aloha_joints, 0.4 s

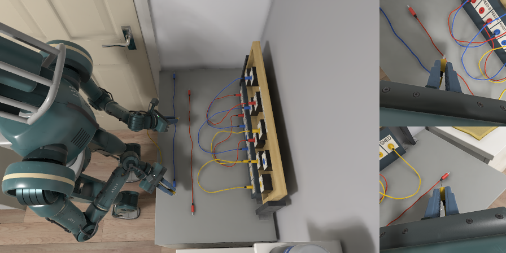R joints 1 17 -44 125 -38 -99 -113, 396 -177 97, 67 -42 -61, -54 -84 -1, 11. L joints -1 7 -39 122 -40 -94 -105, 406 143 91, 66 35 -66, 63 -74 23, 11. Torso joints 425. Base. Camera 492 -411 1173, -1 43 -90, 100 -3 -3
[-0.012, 0.114, -0.684, 2.124, -0.693, -1.642, -1.831, 0.10, 0.025, 0.290, -0.760, 2.184, -0.671, -1.720, -1.965, 0.10, 0.425, 0.000, 0.000, 0.000]

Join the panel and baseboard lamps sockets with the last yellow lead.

[0.105, 0.076, -0.839, 1.994, -0.571, -1.470, -1.766, 0.00, 0.069, 0.414, -0.646, 2.282, -0.445, -1.641, -2.102, 0.01, 0.425, 0.000, 0.000, 0.000]
